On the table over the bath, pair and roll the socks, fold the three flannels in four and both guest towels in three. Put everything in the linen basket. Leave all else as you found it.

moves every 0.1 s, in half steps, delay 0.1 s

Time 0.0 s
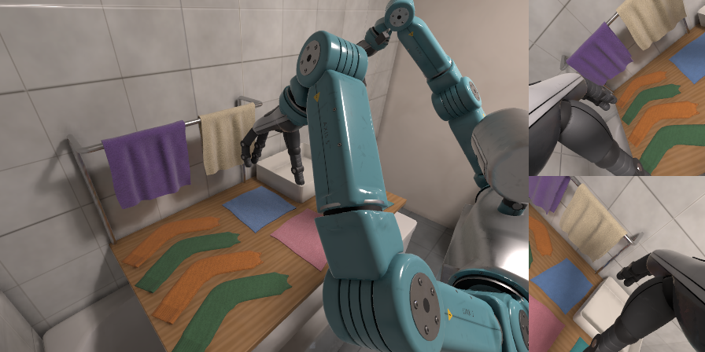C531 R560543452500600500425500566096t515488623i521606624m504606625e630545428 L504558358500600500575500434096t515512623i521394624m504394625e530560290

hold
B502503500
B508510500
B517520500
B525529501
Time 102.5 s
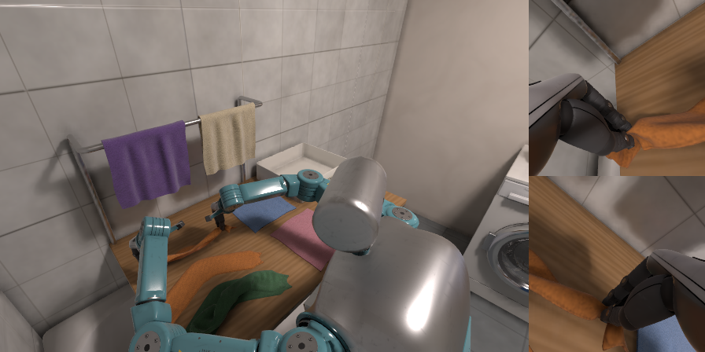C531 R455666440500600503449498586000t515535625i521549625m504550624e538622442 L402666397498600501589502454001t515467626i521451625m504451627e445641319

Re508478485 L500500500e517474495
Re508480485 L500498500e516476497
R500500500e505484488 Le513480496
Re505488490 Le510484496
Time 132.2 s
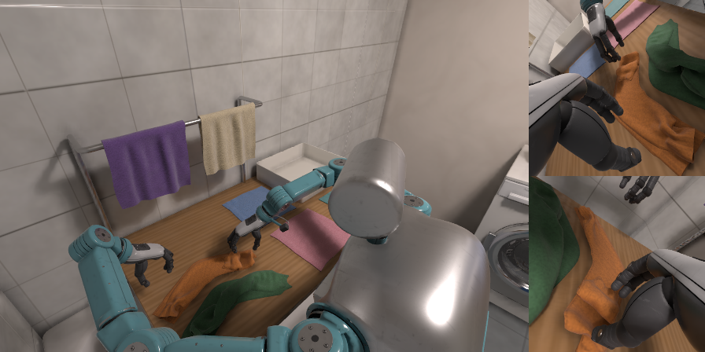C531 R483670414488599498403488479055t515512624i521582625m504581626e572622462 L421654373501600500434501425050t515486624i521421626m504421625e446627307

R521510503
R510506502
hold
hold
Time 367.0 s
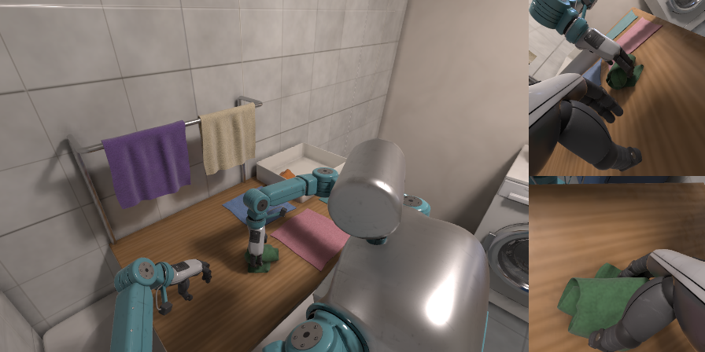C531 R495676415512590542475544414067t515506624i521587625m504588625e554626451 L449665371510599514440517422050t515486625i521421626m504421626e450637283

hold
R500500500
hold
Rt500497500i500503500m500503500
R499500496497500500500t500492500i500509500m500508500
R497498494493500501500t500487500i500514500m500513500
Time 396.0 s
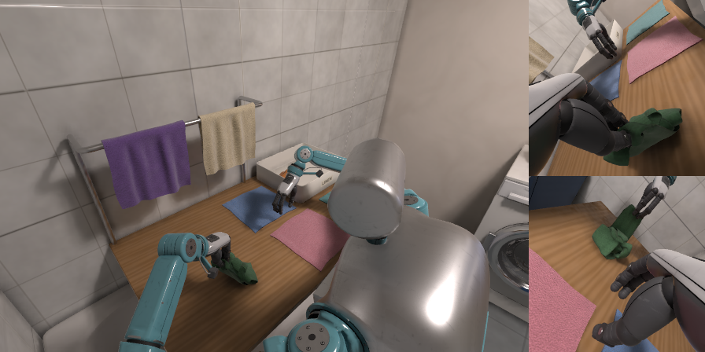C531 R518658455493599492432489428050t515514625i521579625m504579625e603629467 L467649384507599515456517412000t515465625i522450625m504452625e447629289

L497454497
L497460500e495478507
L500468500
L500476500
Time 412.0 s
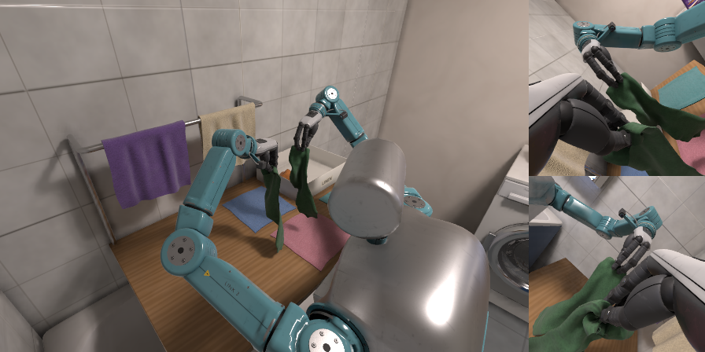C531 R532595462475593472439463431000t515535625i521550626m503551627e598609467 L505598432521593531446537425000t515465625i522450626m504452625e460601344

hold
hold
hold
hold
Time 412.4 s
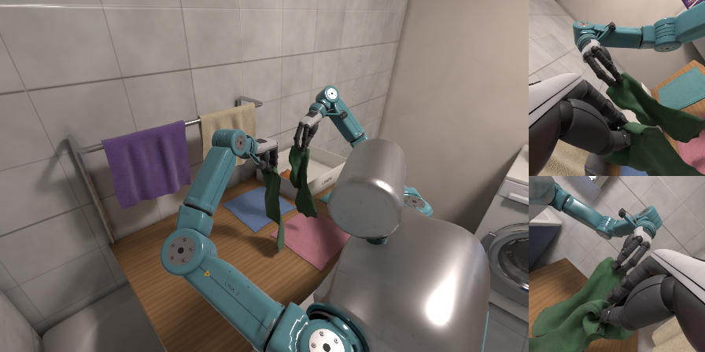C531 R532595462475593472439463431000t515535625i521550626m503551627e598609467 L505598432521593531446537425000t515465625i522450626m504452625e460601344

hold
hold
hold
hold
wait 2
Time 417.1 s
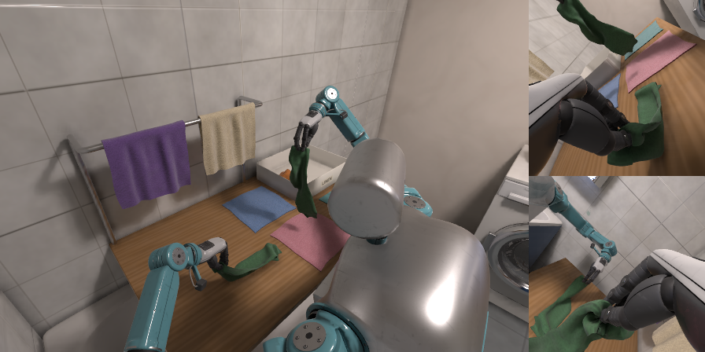C531 R532595462475593472439463431000t515535625i521550626m503551627e599609467 L465659385515596525448529420000t515465625i522450626m504452625e449636285

L492520483
L495514488499498501500
hold
L499502499
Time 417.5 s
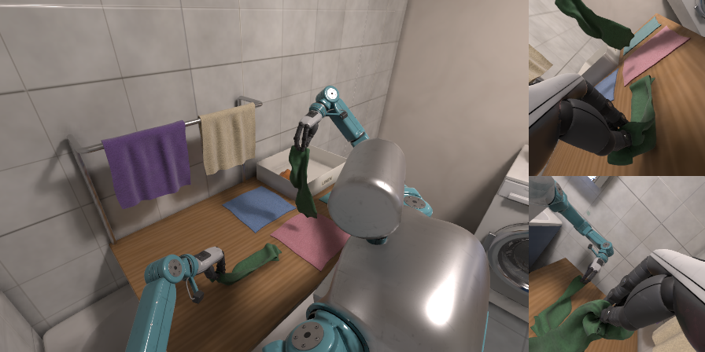C531 R532595462475593472439463431000t515535625i521550626m503551627e599609467 L464662382515596525450529418000t515465625i522450626m504452625e450636282

hold
hold
hold
L503506495501496499500
L506512489501490499500
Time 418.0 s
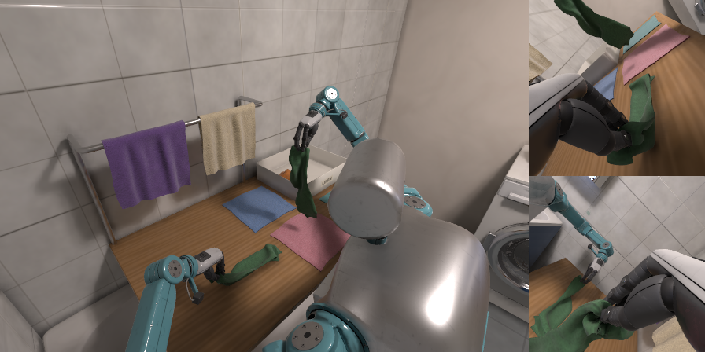C531 R532595462475593472439463431000t515535625i521550626m503551627e599609467 L464663381515596525451529418000t515465625i522450626m504452625e451637281

L509518484503484500500
L512522481504482499500
L513526478503480497500
L511526477503480497500
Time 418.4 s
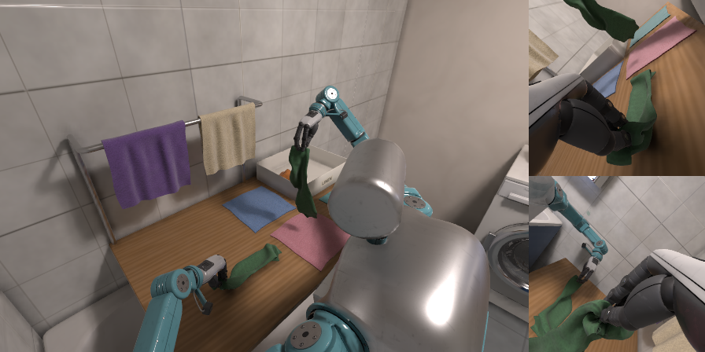C531 R532595462475593472439463431000t515535625i521550626m503551627e599609467 L466667377512595529462531413000t515465625i522450626m504452625e453636273

L511528474504480499500
L513528475504482499500
L513528475504484499500
L510528475504484499500
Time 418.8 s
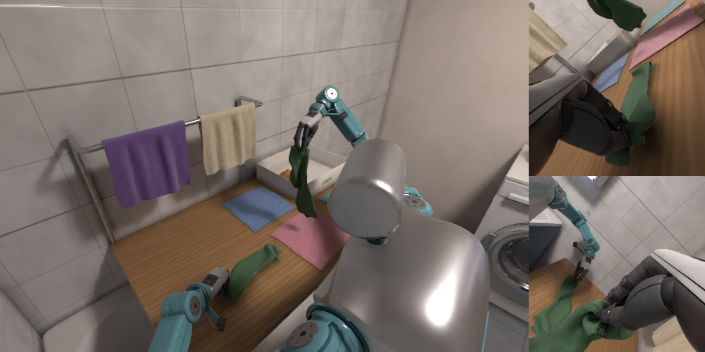C531 R532595462475593472439463431000t515535625i521550626m503551627e599609467 L468673372509594533475534409000t515465625i522450626m504452625e457634264

L507528475504484499500
L504526475504484499500
L498522477504488499500
L494518478
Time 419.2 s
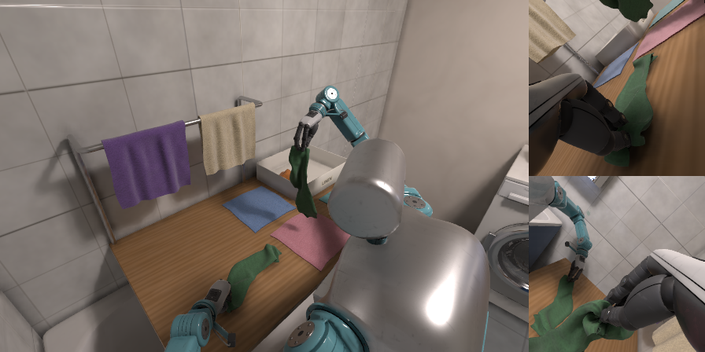C531 R532595462475593472439463431000t515535625i521550626m503551627e599609467 L469679367506593537485537408000t515465625i522450626m504452626e461631257

L491512484500498500500
L493508490
L497506494
L497502497
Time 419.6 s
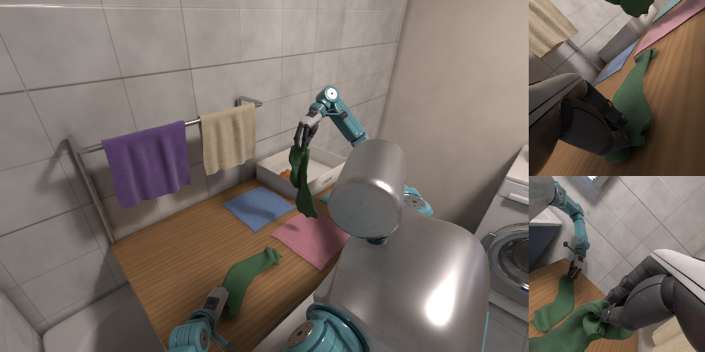C531 R532595462475593472439463431000t515535625i521550626m503551627e599609467 L468681364506593537486537408000t515465625i522450626m504452626e462629255

hold
hold
hold
L501500501496500501500
L501500501490500501500
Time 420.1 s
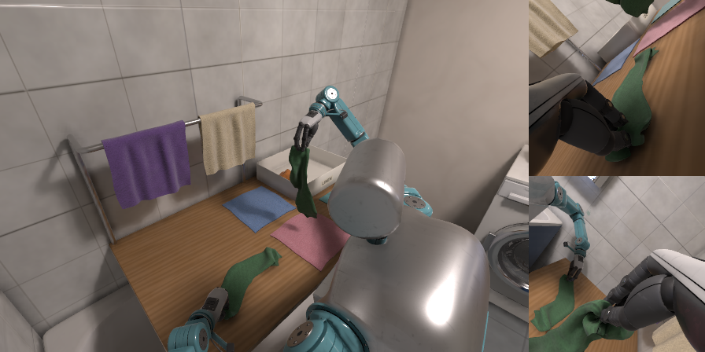C531 R532595462475593472439463431000t515535625i521550626m503551627e599609467 L467681364506593536486537408000t515465625i522450626m504452626e462629255

L501500504483500502500
L501500504479500503500
L500500503477500504500
L500500503479500503500
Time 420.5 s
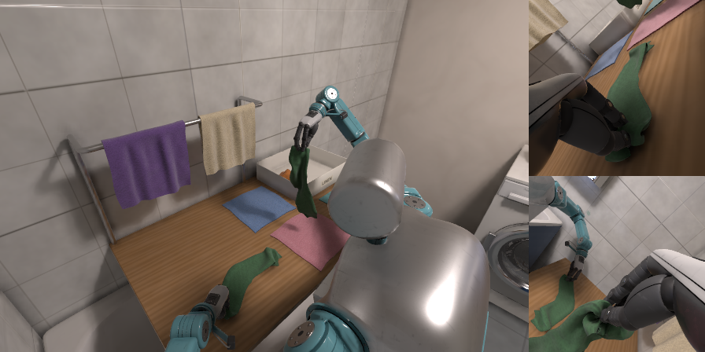C531 R532595462475593472438463431000t515535625i521550626m503551627e599609467 L468681365504597524485524404000t515465625i522450625m504452626e459632260

L500500503484498503500
L500500503489500502500
hold
L500500500
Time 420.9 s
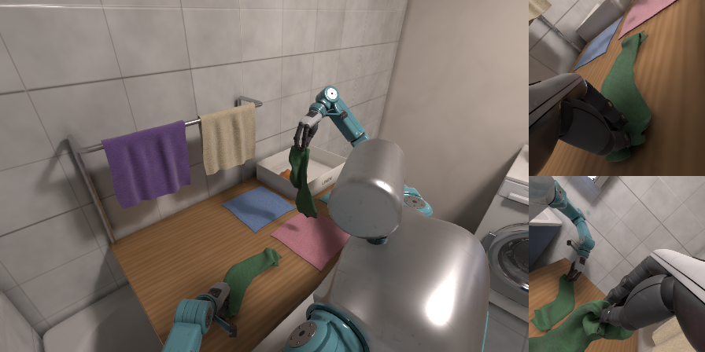C531 R532595462475593472439463431000t515535625i521550626m503551627e599609467 L468681365502599513485514402000t515465625i522450625m504452626e458634263

hold
hold
L500502497t501490497i499505498m500501499
L499502493t501501499i500492501m500489501
L499502490497500500500t500514499i500479501m500476501
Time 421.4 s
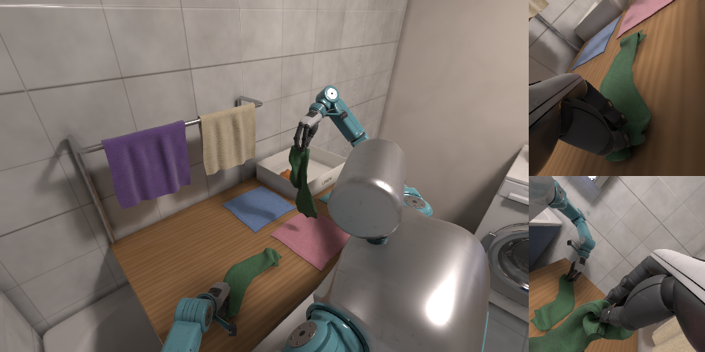C531 R532595462475593472439463431000t515535625i521550626m503551627e599609467 L468682364502599513485513402001t515465625i522448626m504449626e458633263

L498502491t500519500i499477501m500474501
L499500493497500500500t500516500i499480499m500482499
L499500493
L499500493499500501500i500496499
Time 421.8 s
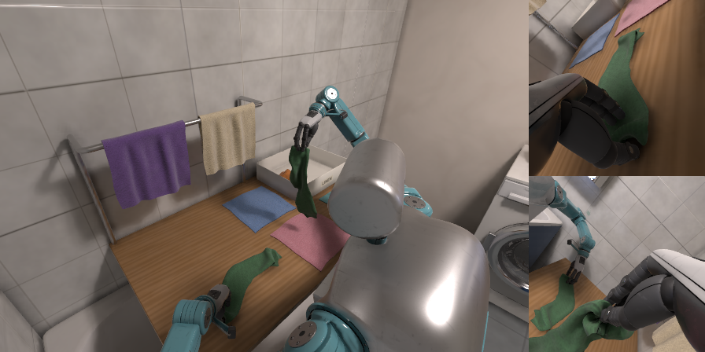C531 R532595462475593472439463431000t515535625i521550626m503551627e599609467 L467682362502599511485512402044t515483624i521424626m504424626e458632262

L499502493499500501500
L499502493497500500500
L499502493497500500500
L498502491
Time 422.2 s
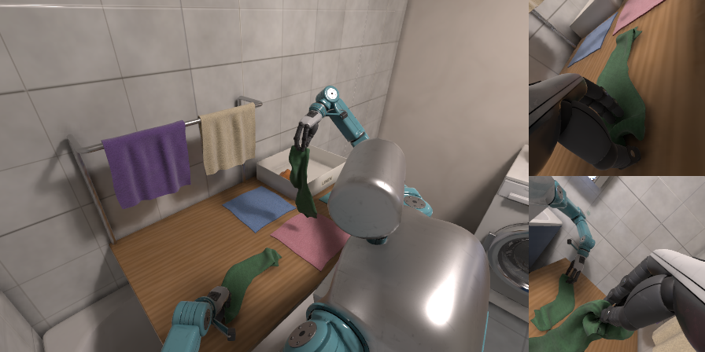C531 R532595462475593472439463431000t515535625i521550626m503551627e599609467 L467682360501600510485510402046t515484624i521423625m504423625e459632261

L499502490497500500500
L499502493496500501500
L499502493
L499502493
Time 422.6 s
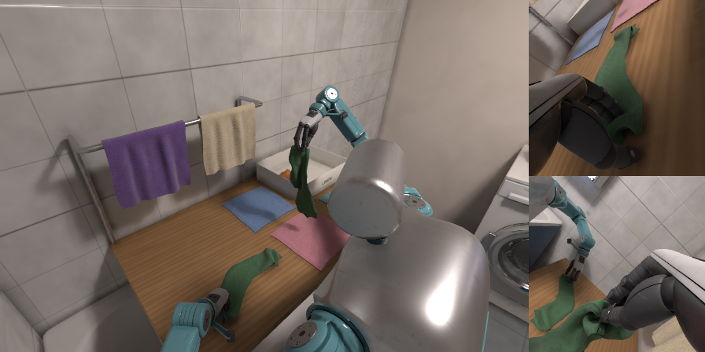C531 R532595462475593472439463431000t515535625i521550626m503551627e599609467 L467682359501600508485508401046t515484624i521423625m504423625e459631260

L498502491497500500500
hold
hold
hold
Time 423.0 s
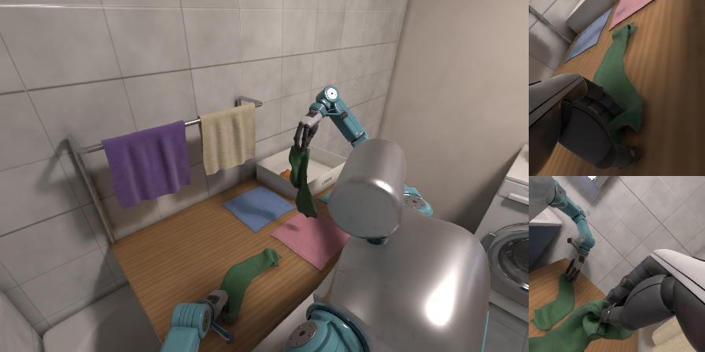C531 R532595462475593472439463431000t515535625i521550626m503551627e599609467 L466683358501600506485506401045t515483624i521423625m504423625e459630260

L501500499
L500496494496500501500
L499490490489500502500
L497488484486500502500
L498492477484500501500
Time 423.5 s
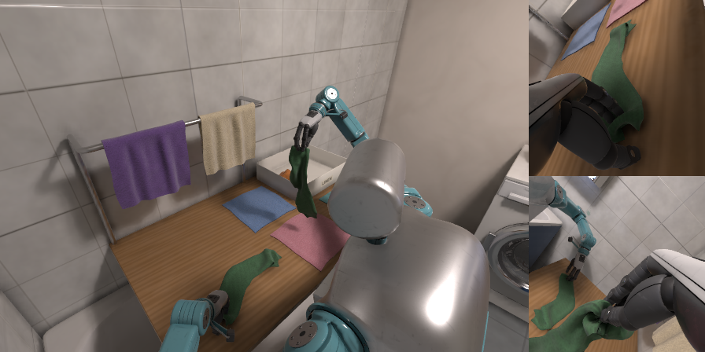C531 R532595462475593472439463431000t515535625i521550626m503551627e599609467 L466681355500600500485500401046t515484624i521423625m504423625e459630260

L497496470487500501500
L496498469491500502500
L495500467493500501500
L495498467493500501500
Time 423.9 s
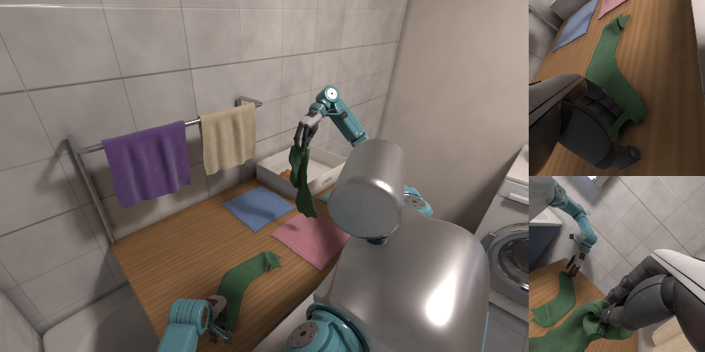C531 R532595462475593472439463431000t515535625i521550626m503551627e599609467 L465680348499600492485492401046t515484624i521423625m504423625e460626257

L494488473497502500500
L495480480500506500500
L495474488503506500500
L497474494503506500500
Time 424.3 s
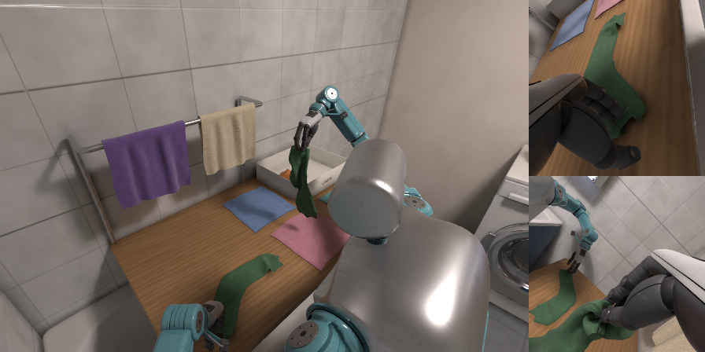C531 R532595462475593472439463431000t515535625i521550626m503551627e599609467 L464677344498600492482492402046t515484624i521423625m504423625e463622253

L499480499
L500486500501502499500
hold
hold
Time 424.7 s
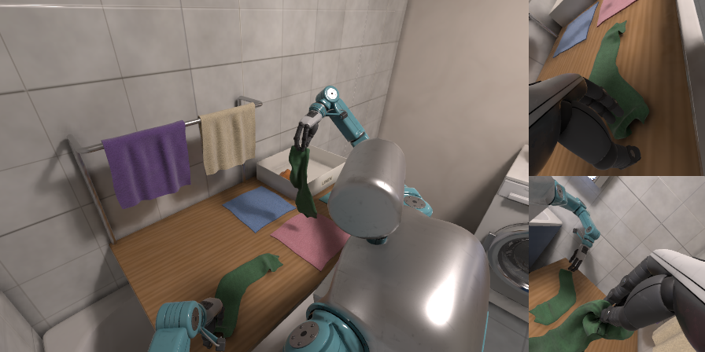C531 R532595462475593472439463431000t515535625i521550626m503551627e599609467 L464673344498600493480493402046t515484624i521423625m504423625e463621252

hold
L501496516500504500500
L502494536499510501500
L503492557499514501500e460540563
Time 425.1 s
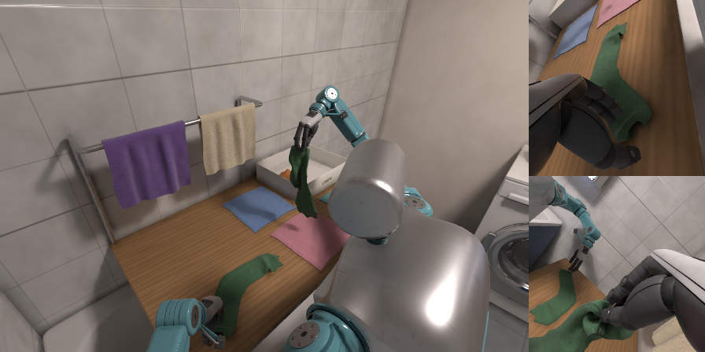C531 R532595462475593472439463431000t515535625i521550626m503551627e599609467 L464673347498600493477493403046t515484624i521423625m504423625e460624256

L506490570499516501500e456542580
L510488577499520501500e457540592
L513490580500522500500
L517492582500522500500
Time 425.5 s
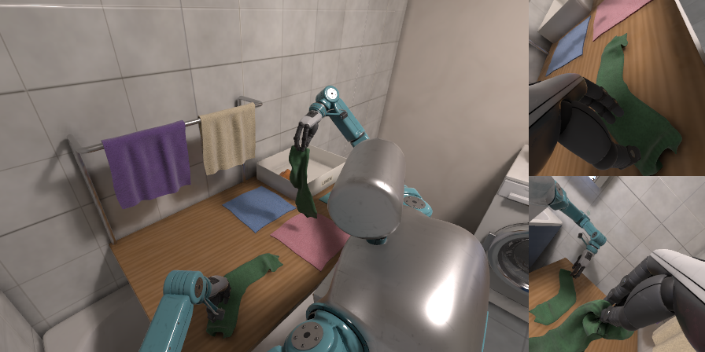C531 R532595462475593472438463431000t515535625i521550626m503551627e599609467 L466671363497600492463492407046t515484624i521423625m504423625e451633275

L521494580499522501500
L525494579499524501500
L531496577499524501500
L537498574499524501500
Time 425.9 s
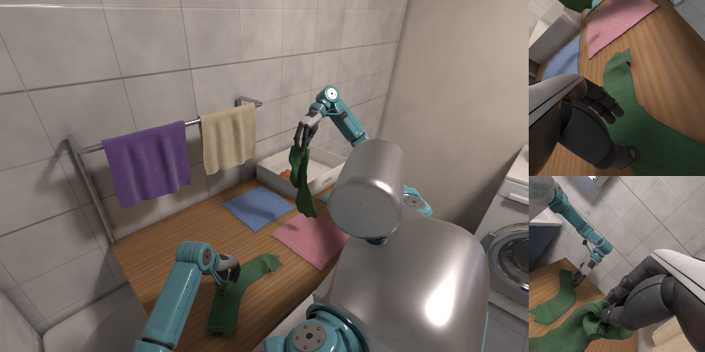C531 R532595462475593472438463431000t515535625i521550626m503551627e599609467 L472670380495599491448490415046t515484624i521423625m504423625e448637297

L543498572499524501500
L550500568497524503500
L555502564497526505500
L556504563495528507500
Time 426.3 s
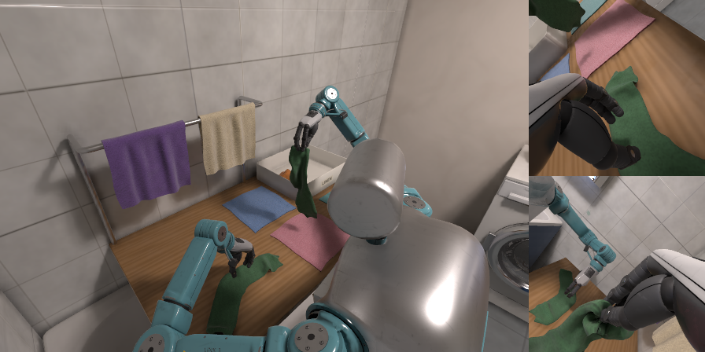C531 R532595462475593472438463431000t515535625i521550626m503551627e599609467 L482670395491599490433487427046t515484624i521423625m504423625e450638318

L558506561495528507500e525488591
L559510560495526507500e532486587
L561512556495526507500
L557512548495524507500
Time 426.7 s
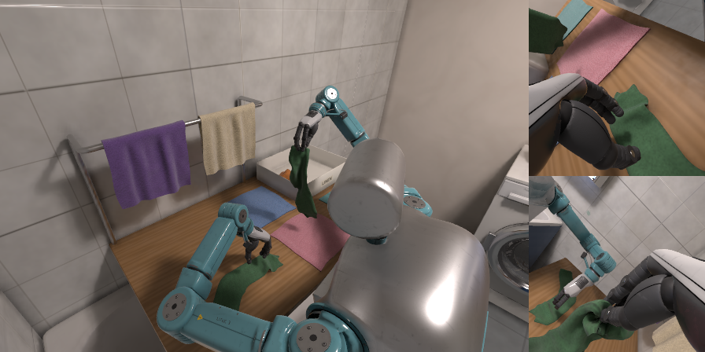C531 R532595462475593472439463431000t515535625i521550626m503551627e599608467 L494671407484598488421480443046t515484624i521423625m504423625e457636337

R500500500 L550512541495520507500
L538510530498514504500
L526506520500510503500
L514504509
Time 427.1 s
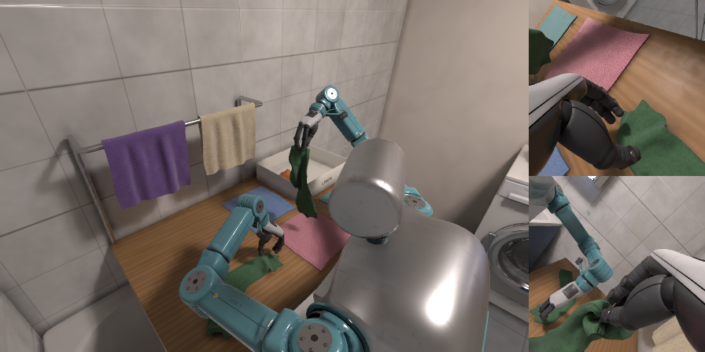C531 R532595462475593472439463431000t515535625i521550626m503551627e599608467 L503674414479597488415476453046t515484624i521423625m504423625e464635347

L505500503500502500500
hold
hold
hold
L489492494503496497500
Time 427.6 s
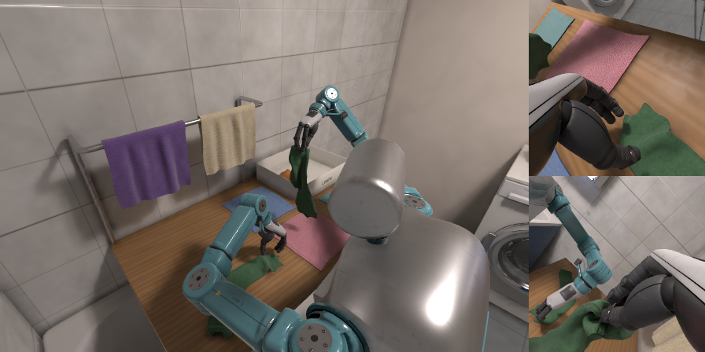C531 R532595462475593472439463431000t515535625i521550626m503551627e599608467 L503674414479597488415476454046t515484624i521423625m504423625e464635348

R499498499500498500500 L480480486503494495500
R496496496 L469470480505492490500
R495496494500498500500 L459466475506488489500
R492498494 L451466472508486488500
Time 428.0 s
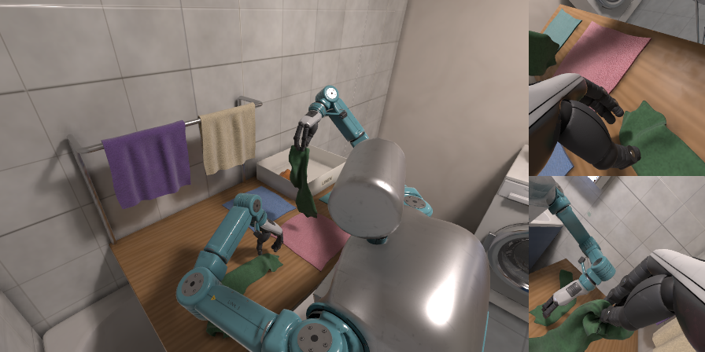C531 R532595461475593472439463430000t515535625i521550626m503551627e598608467 L498669411484598490416481449046t515484624i521423625m504423625e459635341

R489498491500498500500 L448466469508488488500
R487498488 L444470470508490488500
R484498485501496499500 L442472471508492491500
R481498482 L441476470506494492500
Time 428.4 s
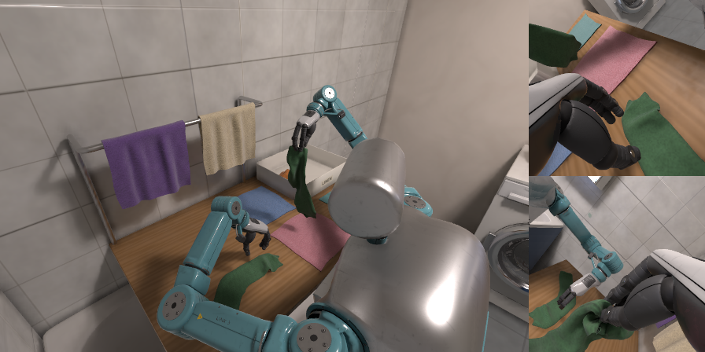C531 R529594459476593472440463429000t515535625i521550626m503551627e595608467 L487662405494600496420492441046t515484624i521423625m504423625e453635329

R479498479501498499500 L439478471506494492500e480492451
R476500476501498499500 L438480472506494492500
R473500476501496499500 L438480472506494492500
R473498476 L438484472506492492500
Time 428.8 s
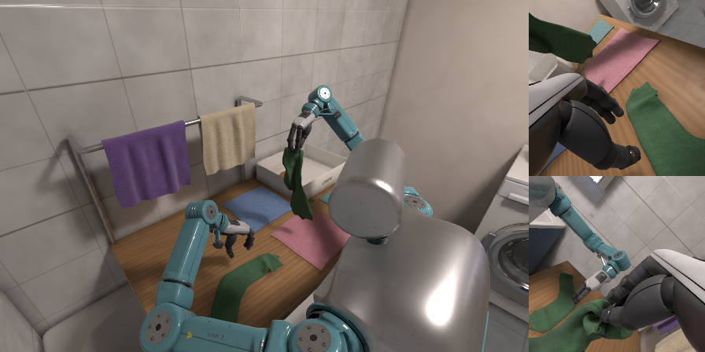C531 R525594454478593472441464427000t515535625i521550626m503551627e591607467 L474657399500600501422500437046t515484624i521423625m504423625e449634319

R473498476500498500500 L436486474506492492500
R475500475501498499500 L436488474506494492500
R472500474501496499500 L436490474506496492500
R472500474 L438490472506498492500
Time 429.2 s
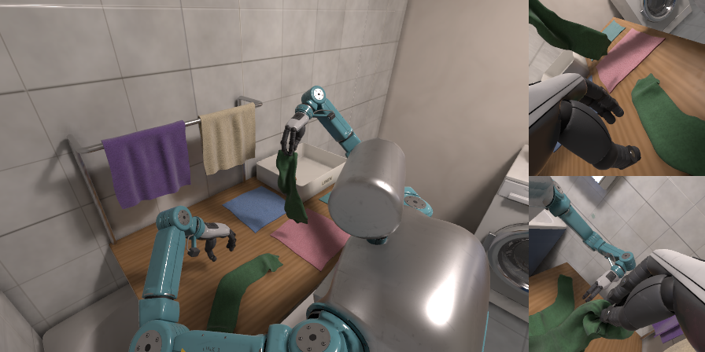C531 R519594449479594473442466426000t515535625i521550626m503551627e586606466 L461654394506600506426508434046t515484624i521423625m504423625e448634312

R475500475503498500500 L435490472506502492500
R477502475503496500500 L435492472506504495500
R475502475501496499500 L436494474506504495500
R475502475e482492495 L436494474505504493500
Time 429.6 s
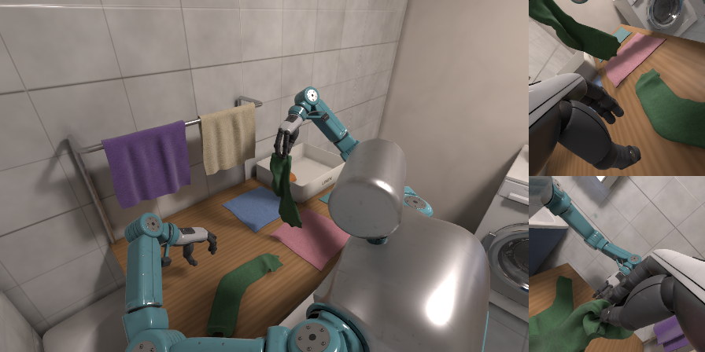C531 R513594444480594474444467424000t515535625i521550626m503551627e581606465 L447652388512599511426516435046t515484624i521423625m504423625e447633310

R475502475501498499500e482488495 L436496474505504493500
R479504476501496499500 L443496476504504496500
R479504479 L450498480503504497500
R484502485500498500500 L461498487503504497500
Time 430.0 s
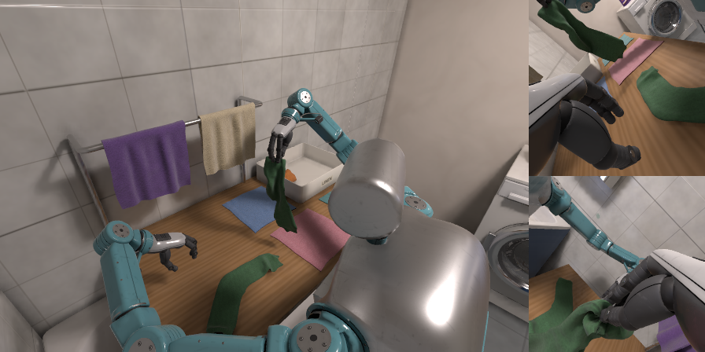C531 R508595438482595474446469422000t515535625i521550626m503551627e578605463 L435651383517598514424522438046t515484624i521423625m504423625e447630312

R491502490 L475498490
R496500496 L488500495500500500500
R499500499
hold
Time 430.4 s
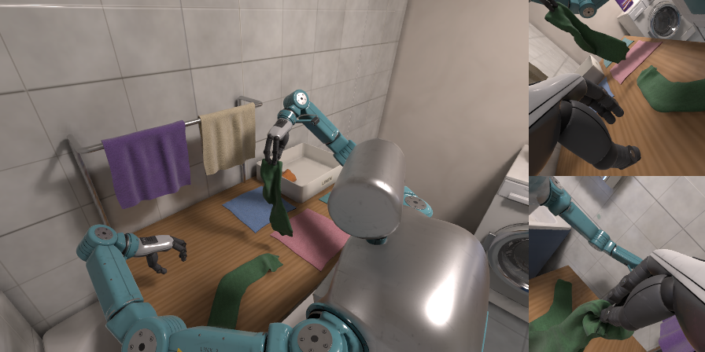C531 R506595437482595474446469422000t515535625i521550626m503551627e576605463 L430651381519597515424524439046t515484624i521423625m504423625e447628314

L500500500
hold
hold
hold
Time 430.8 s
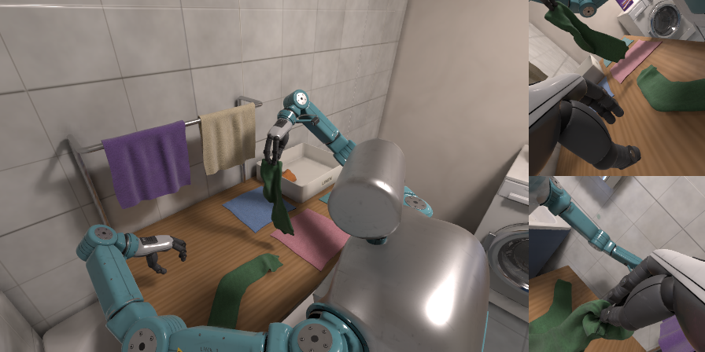C531 R506595437482595474446469422000t515535625i521550626m503551627e576605463 L430651381519597515424524439046t515484624i521423625m504423625e447628314

hold
hold
hold
hold
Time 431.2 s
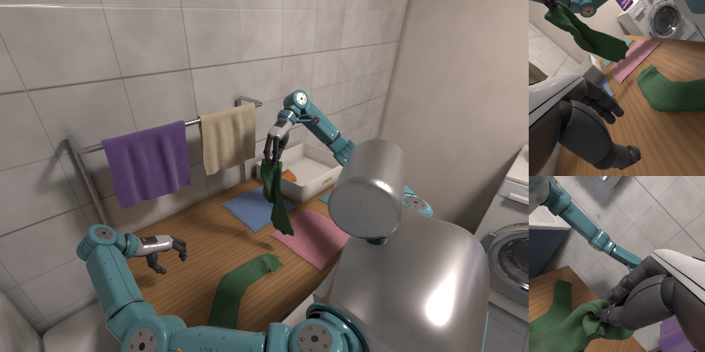C531 R506595437482595474446469422000t515535625i521550626m503551627e576605463 L430651381518597515424524439046t515484624i521423625m504423625e447628314

hold
hold
hold
hold
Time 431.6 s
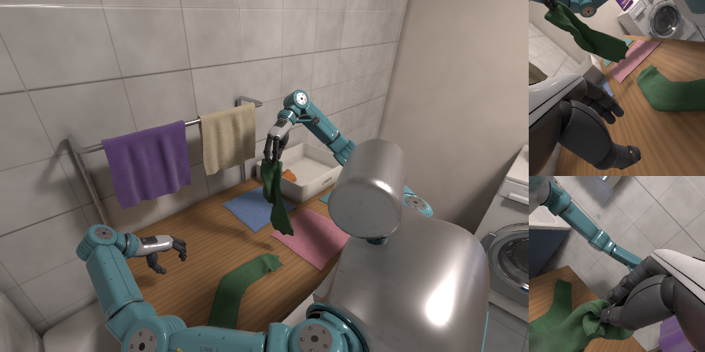C531 R506595437482595474446469422000t515535625i521550626m503551627e576605463 L430651381518597515424524439046t515484624i521423625m504423625e447628314

hold
hold
R497508497501498499500
R495516494
R492526491503496500500
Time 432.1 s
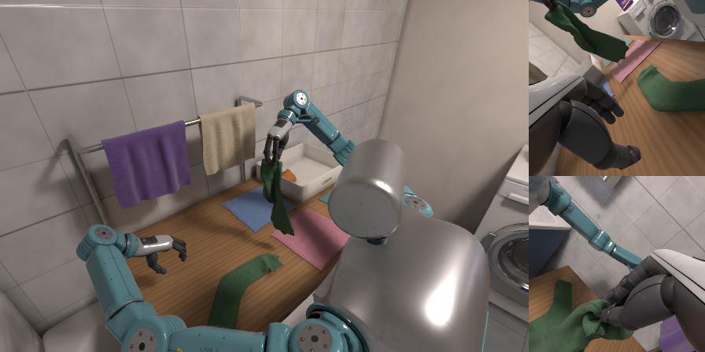C531 R506596436483595474447469421000t515535625i521550626m503551627e576605463 L430651381518597515424524439046t515484624i521423625m504423625e447628314

R491532490503496500500
R488534487503494497500
R485534484503494497500
R483532481503496497500
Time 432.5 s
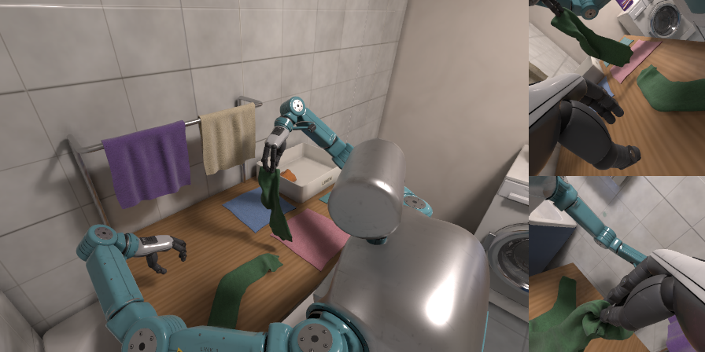C531 R504603434485596476449471419000t515535625i521550626m503551627e574609463 L430651381518597515424524439046t515484624i521423625m504423625e447628314

R484532479503496497500
R483530478501496499500
R481528476503496500500
R482526473504496499500
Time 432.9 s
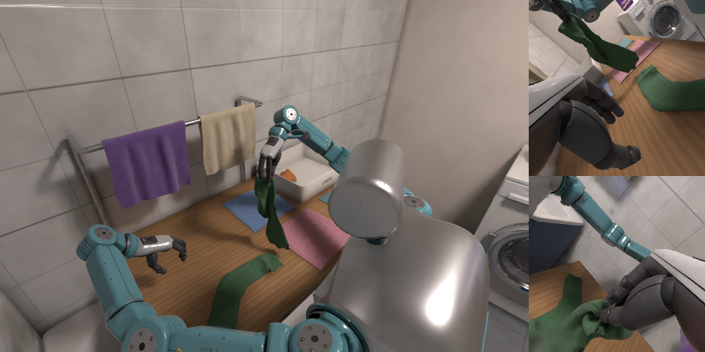C531 R500610429487596477451474417000t516535625i521550626m503551627e571612462 L430651381518597515424524439046t515484624i521423625m504423625e447628314

R480524472e488502495
R482524471503498497500
R483522472504496499500
R482522471504496499500
